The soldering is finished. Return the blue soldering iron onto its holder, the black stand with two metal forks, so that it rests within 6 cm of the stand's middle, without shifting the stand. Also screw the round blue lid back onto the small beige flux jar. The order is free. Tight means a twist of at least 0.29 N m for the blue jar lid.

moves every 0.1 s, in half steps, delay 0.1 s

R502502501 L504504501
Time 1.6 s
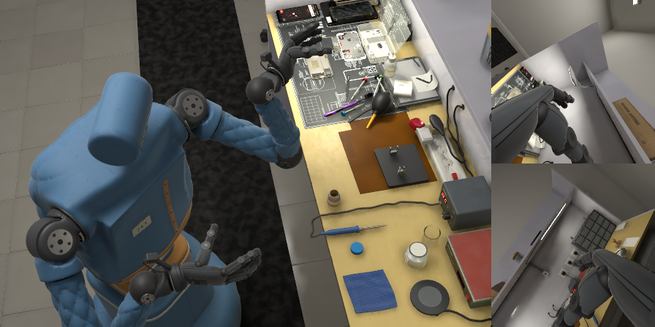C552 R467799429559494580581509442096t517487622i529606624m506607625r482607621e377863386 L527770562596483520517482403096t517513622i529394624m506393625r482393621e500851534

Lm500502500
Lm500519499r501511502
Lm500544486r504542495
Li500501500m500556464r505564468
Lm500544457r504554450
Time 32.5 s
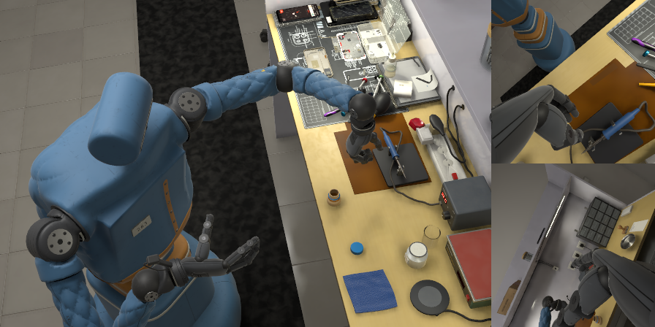C552 R466794434550478584587518454096t517487622i529606623m506607625r482607621e378863387 L562853533565575509575434511023t516473624i525433625m506433625r487460567e503819581

R491464541549470503500e512498503
R487460540554464507500e513498504
R485458537559460510500e515500504
R482452534567456513500e517498507
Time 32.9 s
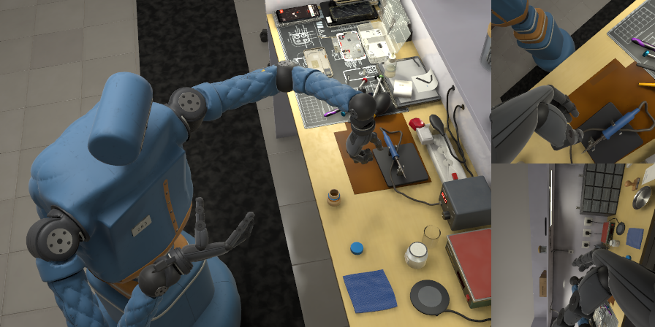C552 R462785443530448580593534486096t517487622i529606623m506607625r482607621e381863388 L562853533565575509574434511023t516473624i525433625m506433625r487460567e503819581

R484452529572452516500e519498507
R486452521575446521500e521496506
R490452514578440526500e523496506
R494456507581438531500e523494508
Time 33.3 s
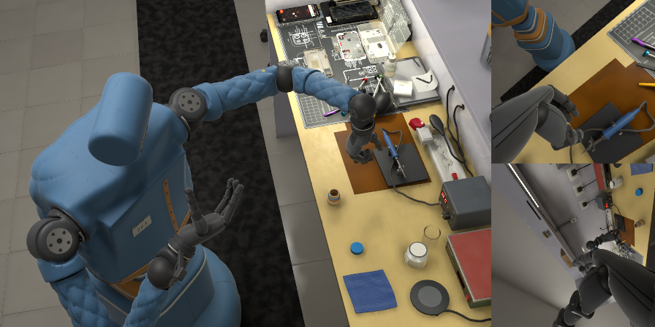C552 R458771447514411543578537550096t517487622i529606623m506607625r482607621e387862390 L562853533565575509575434511023t516473624i525433625m506433625r487460567e503819581

R502462501581434535500e522494510
R512468495583430538500e524494511
R523476492586426543500e526492511
R533488493587424545500e528494512
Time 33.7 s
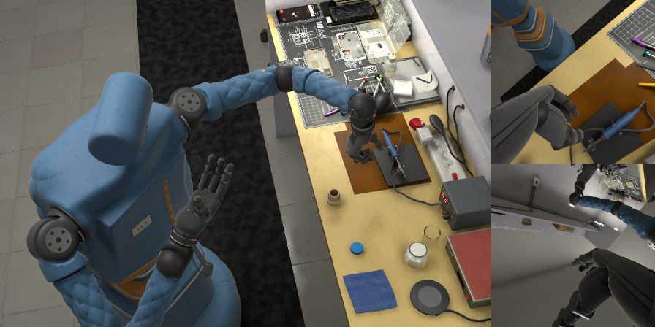C552 R460763444533406493531504595096t517487622i529606623m506607625r482607621e393861392 L562853533565575509574434511023t516473624i525433625m506433625r487460567e503819581

R543500493586424547500
R551510498586424549500e528492512
R557522504587424552500e524488509
R561536511587428552500e524488511
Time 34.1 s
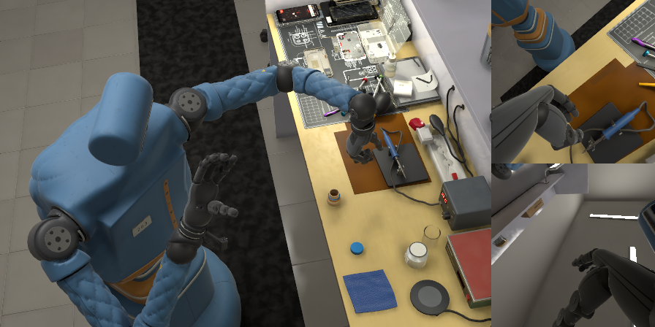C552 R472765442575440471486444582096t517487622i529606623m506607625r482607621e399859395 L562853533565575509574434511023t516473624i525433625m506433625r487460567e503819581

R564546518587432552500e525490513
R564556524587436553500e525490513
R560564531584442555500e523488513
R556574538582450556500e523488513
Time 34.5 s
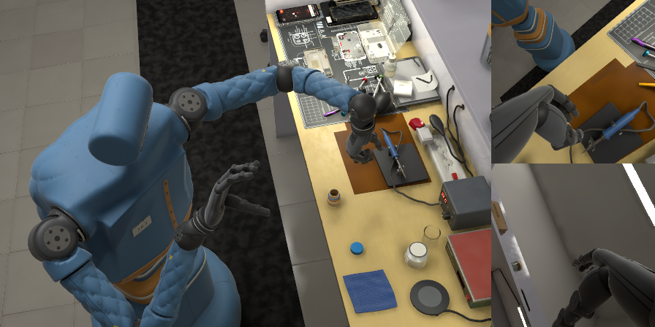C552 R485777447598484488488405529096t517487622i529606623m506607625r482607621e403858398 L563853533565575509575434511023t516473624i525433625m506433625r487460567e503819581

R548580543580458556500e523486513
R541584545576466555500e522486510
R533586547572474554500e521486512
R524588546566480554500e520488512
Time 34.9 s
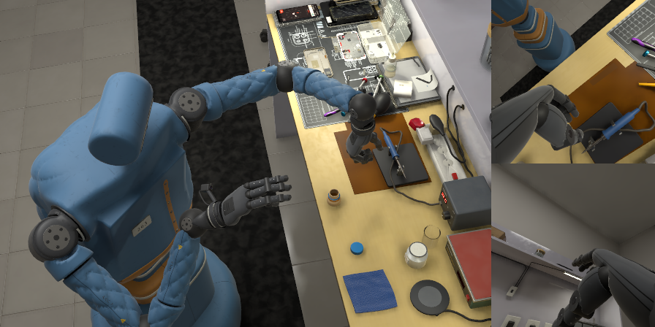C552 R495798459594526524533412467096t517487622i529606623m506607625r482607621e409855402 L563853533565575509574434511023t516473624i525433625m506433625r487460567e503819581

R517586544560486552500e520488512
R510584540552492550500e518488509
R504580537547498548500e516486509
R497576532539502544500e514488510
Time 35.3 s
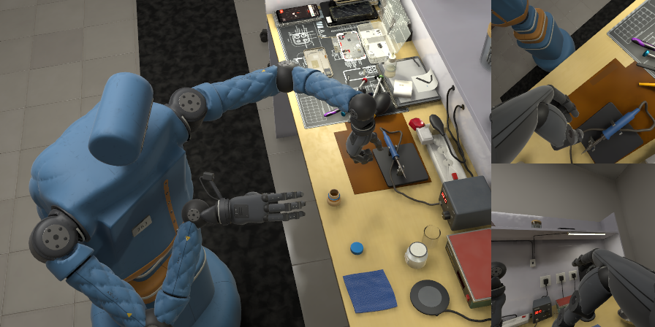C552 R497814467579542544561445443096t517487622i529606623m506607625r482607621e412853404 L563853532565575509575434511023t516473624i525433625m506433625r487460567e503819581

R492570529532504540500e514490510
R492564523527506537500e512490508
R491554518522508533500e510490507
R487546515517508528500e509492507
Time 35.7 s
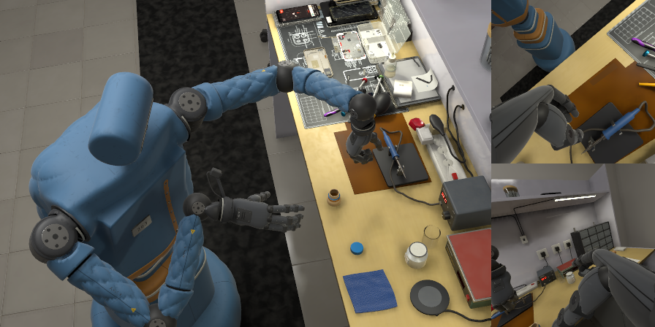C552 R494830473567553553569483430096t517487622i529606623m506607625r482607621e416851406 L563853533565575509574434511023t516473624i525433625m506433625r487460567e503819581

R488540513514508523500e507494504
R493532509510506517500e507496504
R496522507507504512500e506496502
R497514503504502507500e502496501
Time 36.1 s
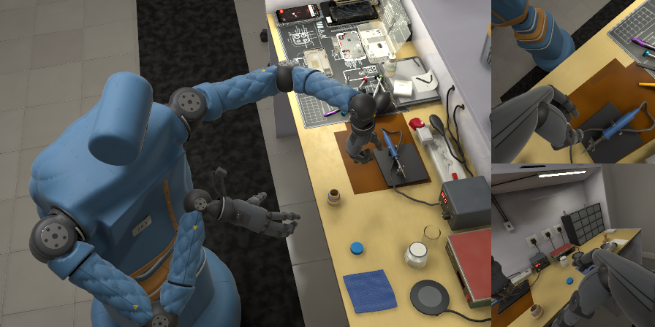C552 R492837475562557555567499426096t517487622i529606623m506607625r482607621e417850407 L563853533565575509575434511023t516473624i525433625m506433625r487460567e503819581

hold
hold
hold
hold
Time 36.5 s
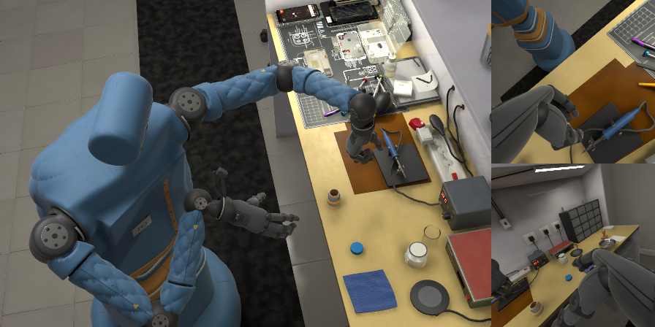C552 R491837476561557555567500426096t517487622i529606623m506607625r482607621e417850407 L563853533565575509574434511023t516473624i525433625m506433625r487460567e503819581

hold
hold
R502504501
R503506503
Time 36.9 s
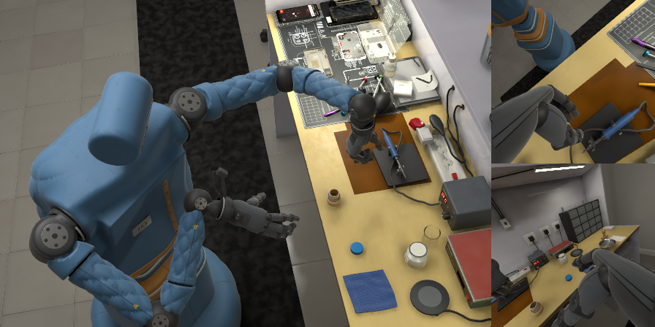C552 R491837475561557555567500426096t517487622i529606623m506607625r482607621e417850407 L563853533565575509575434511023t516473624i525433625m506433625r487460567e503819581

hold
hold
R502502501
hold
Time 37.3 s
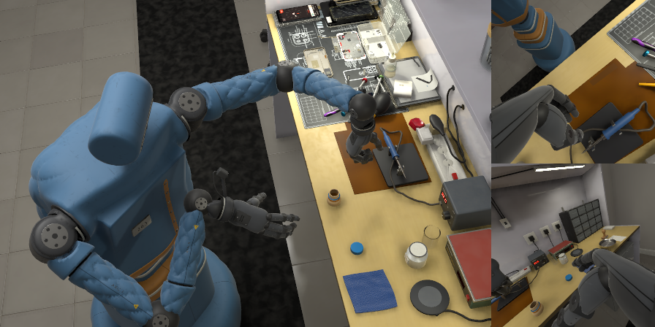C552 R491838476561557555567500426096t517487622i529606623m506607625r482607621e417850407 L562853533565575509575434511023t516473624i525433625m506433625r487460567e503819581

L500502494498494501500t500504500i500496500m500496500
L496500478493482504500t500510500i501491500m500491500
L493498465490474506500t500514500i501487500m500487500
L492498460488468507500
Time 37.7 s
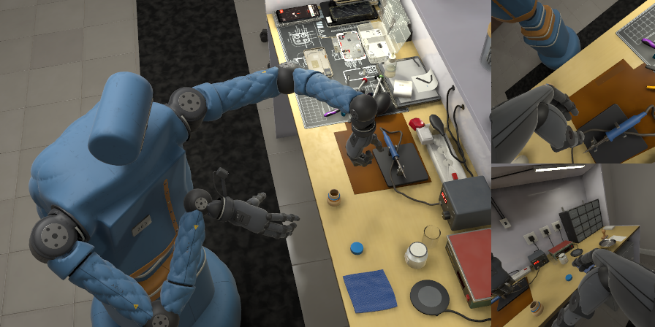C552 R491838476561557555567500426096t517487622i529606623m506607625r482607621e417850407 L562853529563577512574436520035t516479624i526427625m506427625r487460567e504819579

L492498460486468506500
L492498460486468506500
L492500460488468507500i500499500
L492502460488468507500
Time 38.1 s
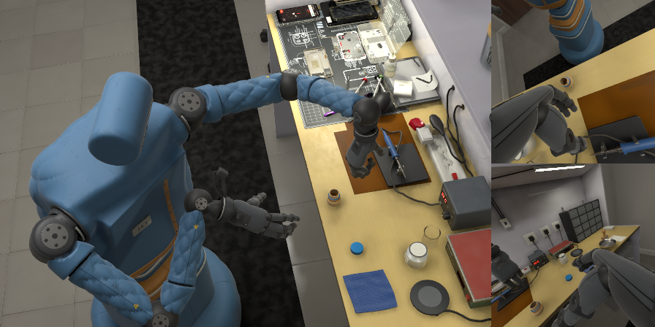C552 R491838476561557555567500426096t517487622i529606623m506607625r482607621e417850407 L559852520554582520569444546051t516487624i527420625m506419625r487460567e506821572

L492502460486468506500
L492504460486468506500
L492506460486468506500
L494506463488468507500
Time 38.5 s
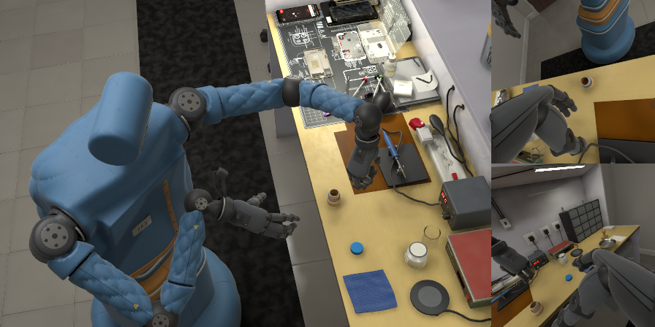C552 R491838476561557555567500426096t517487622i529606623m506607625r482607621e417850407 L557852511544587523557453567052t516488624i527419625m506419625r487460567e508823568

L494504463488468507500
L492506460486470506500
L492508462486470506500
L492510462486468506500
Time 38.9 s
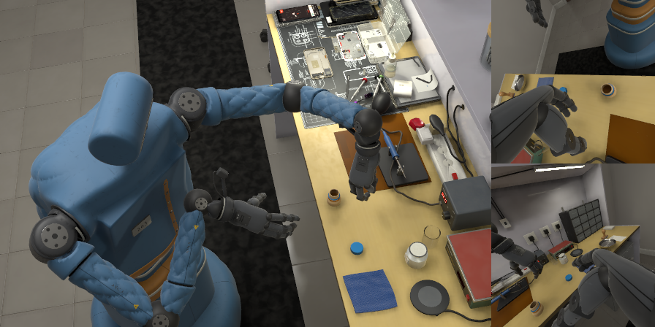C552 R491838476561557555567500426096t517487622i529606623m506607625r482607621e417850407 L554853502534591524541463583052t516488624i527419625m506419625r487460567e508826565

L494512463486468506500
L494512463486468506500
L492512462488468507500
L492514462488468507500
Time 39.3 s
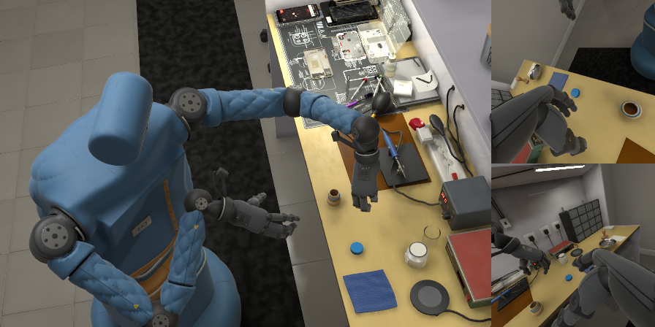C552 R491838476561557555567500426096t517487622i529606623m506607625r482607621e417850407 L552855494524595522521473594052t516488624i527419625m506419625r487460567e508829562

L494514463486468506500
L492514462486470506500
L492516462486470504500
L492518462486468504500
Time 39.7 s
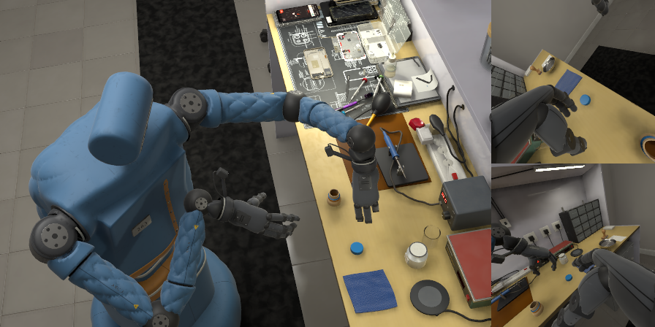C552 R491838476561557555567500426096t517487622i529606623m506607625r482607621e417850407 L550857485515597517498483599052t516488624i527419625m506419625r487460567e507832561

L491520464486468506500
L493520465486468506500
L492522462488468507500e497514495
L492522462488468507500
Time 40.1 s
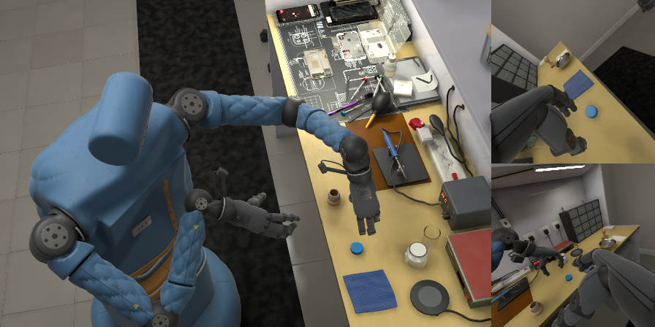C552 R491838476561557555567500426096t517487622i529606623m506607625r482607621e417850407 L547861477506599510475492596052t516488624i527419625m506419625r487460567e507836559

L493522467486470506500
L494520471488474505500
L494516478491480504500
L496514484495486503500
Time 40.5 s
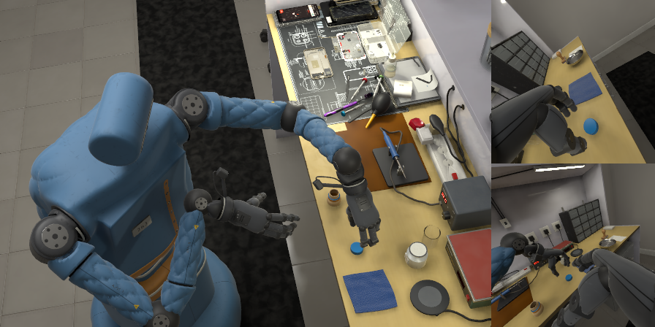C552 R491838476561557555567500426096t517487622i529606623m506607625r482607621e417850407 L545865470501600502456499590052t516488624i527419625m506419625r487460567e505840558

L500510492498492501500
L501506496498496501500
hold
hold
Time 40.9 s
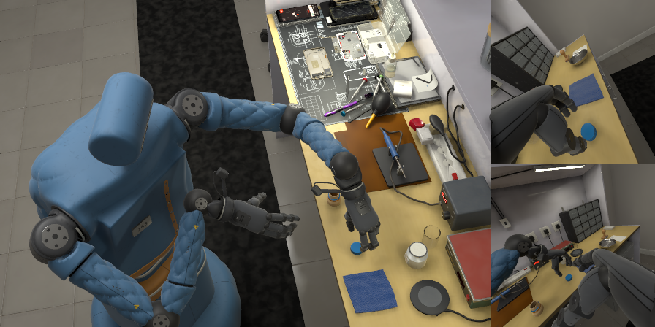C552 R491838476561557555567500426096t517487622i529606623m506607625r482607621e417850407 L545866468500600500452500588052t516488624i527419625m506419625r487460567e505840557

L500526500
L499548502
L499560502
L500556500498502499500
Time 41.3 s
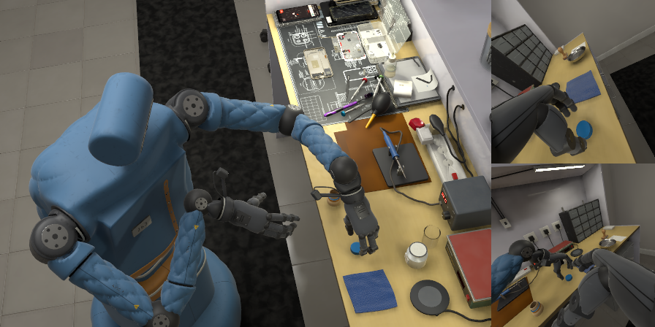C552 R491838476561557555567500426096t517487622i529606623m506607625r482607621e417850407 L545872468500600500453500588052t516488624i527419625m506419625r487460567e504842558

L500544500
L501528502
L502514501
hold
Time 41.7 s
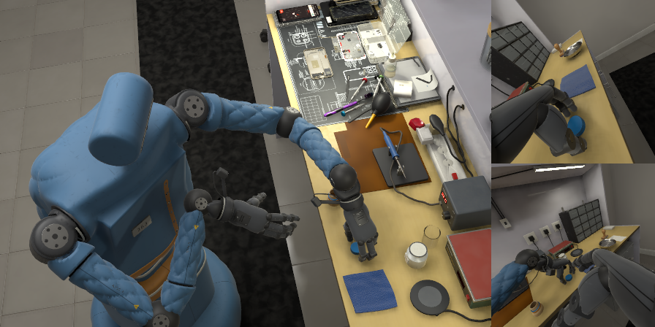C552 R491837476561557555567500426096t517487622i529606623m506607625r482607621e417850407 L545879468501600500453501588052t516488624i527419625m506419625r487460567e502846559

hold
Lt501499500m500499500
Lt501497500i500503500m500503500
L501506502t501495500i500505500m500505500
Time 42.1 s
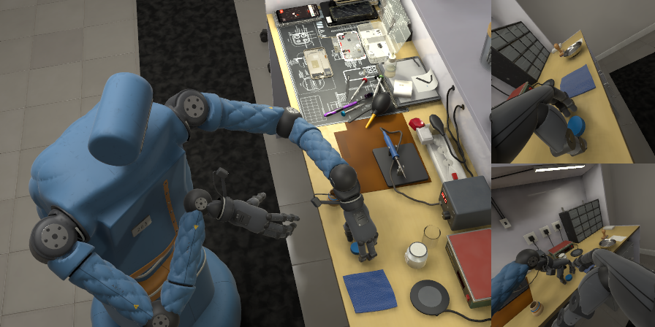C552 R491838476561557555567500426096t517487622i529606623m506607625r482607621e417850407 L545879468501600500453500589052t516488624i527420625m506420625r487460567e502846558

L501502502
L501500502t500495500i500505500m500505500
Lt500495500i499505500m500505500
Lt500496500i499505500m500505500
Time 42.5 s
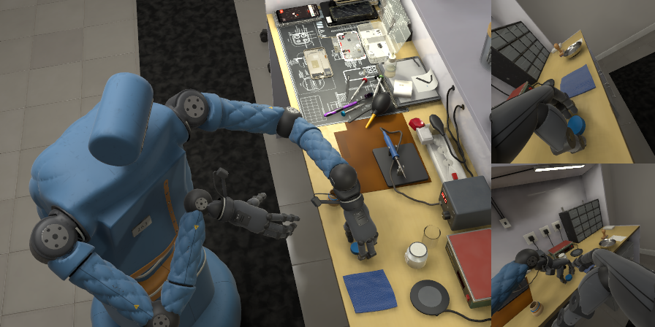C552 R491838476561557555567500426096t517487622i529606623m506607625r482607621e417850407 L545879468500600500453500589040t517483624i526426625m506426625r487460567e502845559

Lt500496500i499506500m500505500
Lt500496500i499506500m500505500
Lt500496500i499506500m500505500
Lt500495500i499506500m500505500
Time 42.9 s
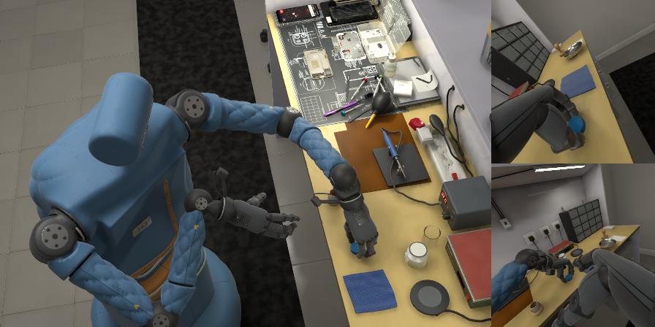C552 R491838476561557555567500426096t517487622i529606623m506607625r482607621e417850407 L545879468500600500453500588031t517479624i525432625m506432625r487460567e502845559

Lt500500499i500501500m500503500
Lt501485497i499508498m500506498r500500498
Lt503470491i499514495m500512494r500500497
Lt504460485i498520493m500517492
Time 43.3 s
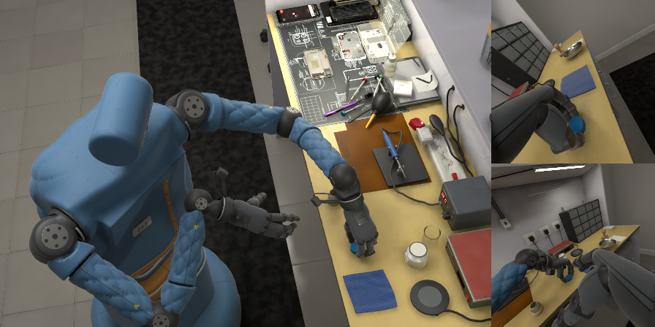C552 R491838476561557555567500426096t517487622i529606623m506607625r482607621e417850407 L545879468500600500453500588027t517478623i525434625m506434625r487460566e502845559

R502504501 L502500501500496500500m500517492r500500497
R506512500501502498500 L499484502498486499500t505461485i498520493m500518492r500500497
R513520499503502497500 L498466506496474499500t505462485
R516524500503502497500 L500456508497466497500r500500497
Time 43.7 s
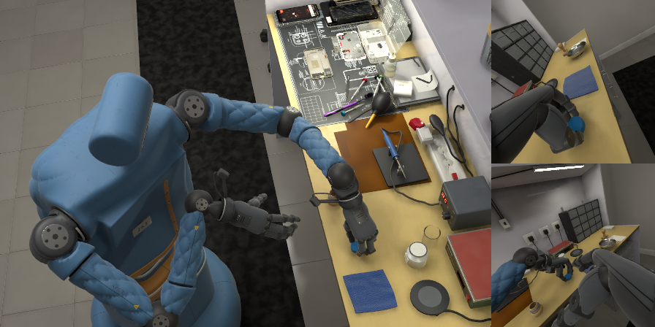C552 R492839476562556555566500425096t517487622i529606623m506607625r482607621e417851407 L545876468501600499447501585026t516477623i525434625m506434624r487459562e502845559

R518528503503504497500 L500454508497464497500
R522532504504504495500 L499456512497464497500
R526536505506502493500e488514505 L495462517497464497500t506462485r500499497
R527538506505502495500e490514506 L491470531497464497500
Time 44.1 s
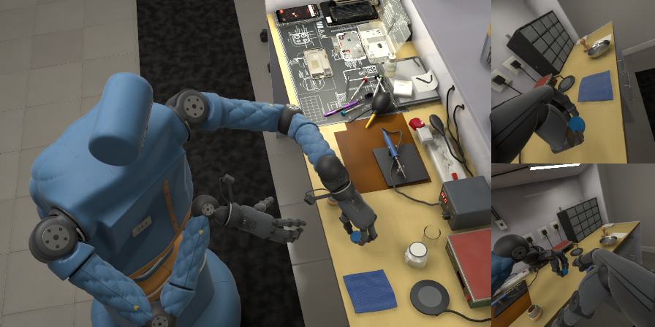C552 R497845476566552555564500424096t517487622i529606623m506607625r482607621e414855409 L544864471504600496424506565026t516477623i525434625m506434624r487459560e503843560

R529538508505504495500e492516512 L488478544497464495500
R530540511504504495500e493518517 L483490560499464496500
R532540511504504495500e496514515 L479496569499464496500r500499499
R532538511504502495500e504502509 L478500573499464496500
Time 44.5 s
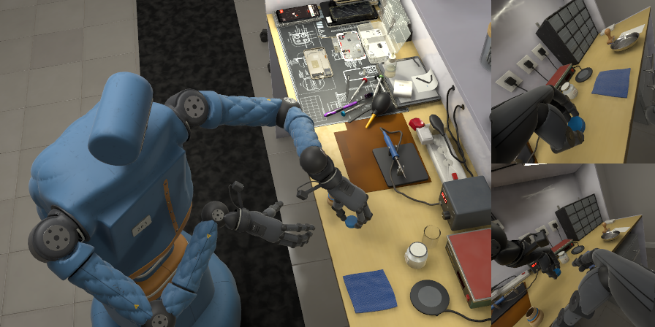C552 R504853478569548555562500422096t517487622i529606623m506607625r482607621e413858412 L540861483509599496410510542026t516477623i525434625m506434624r487458557e501842568

R530536513504502495500e510490503 L479502573499464498500
R530536513504502495500e514484502 L479502573499464498500
R530536513503502497500e515484504 L478502573499464496500
R526532509503502497500e512494510 L479504567499464496500
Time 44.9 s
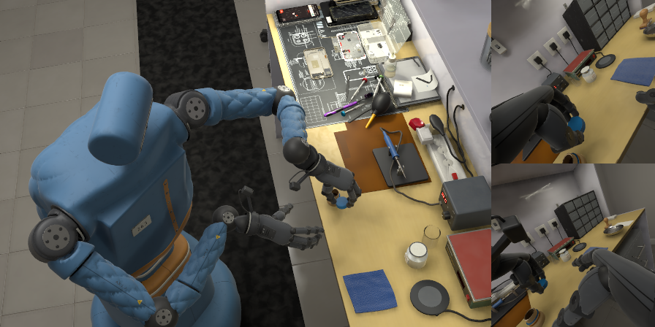C552 R510861480571544555561500421096t517487622i529606623m506607625r482607621e416856413 L535860499514599498402514515026t516477623i525434625m506434624r486458557e497840579

R523526508503502497500e504502514 L483508560501466496500
R517522507502502499500 L488512544501468498500
R513518506 L492512529501474498500
R509514505 L495512517502482499500
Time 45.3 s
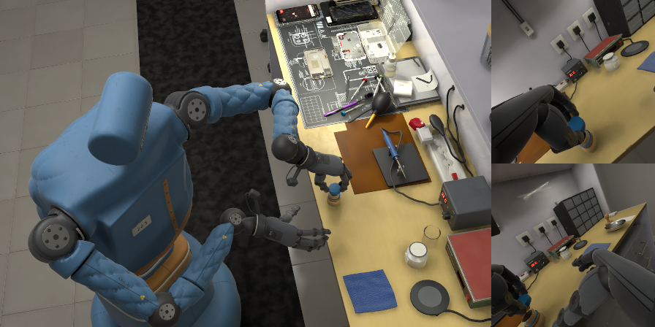C552 R514865482573541555560500420096t517487622i529606623m506607625r482607621e416856416 L532861509517599500402517492026t516477623i525434625m506434624r486458557e495840583

R507508504 L499508512502488499500
R506506502 L500506506
L501506502499498502500
hold
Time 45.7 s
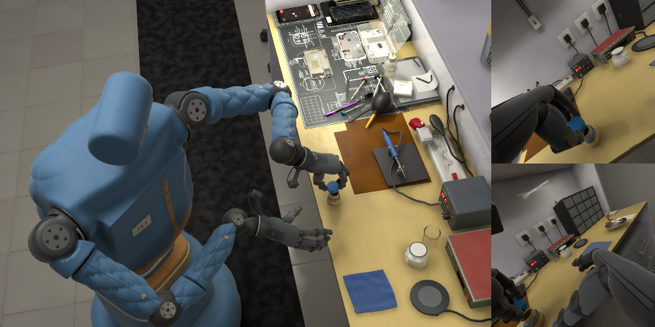C552 R515866482572541555560500420096t517487622i529606623m506607625r482607621e417857417 L531862510518598502402518487026t516477623i525434625m506434624r486458557e495840582

hold
L502512501
L504524501502500501500
L503528503
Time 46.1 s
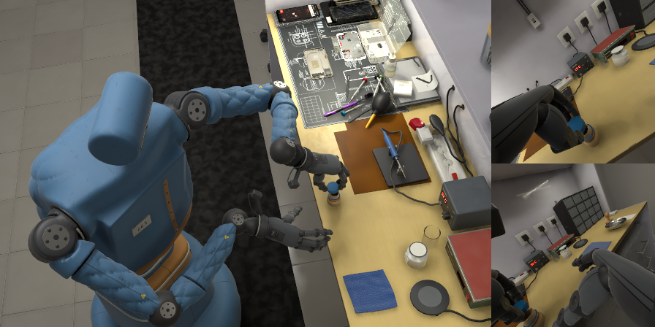C552 R515866482573541555560500420096t517487622i529606623m506607625r482607621e417857417 L532864510517599503402517486026t516477623i525434625m506434624r486458557e494841582

L501526502
L502518501
L502514501
L506510502499500502500
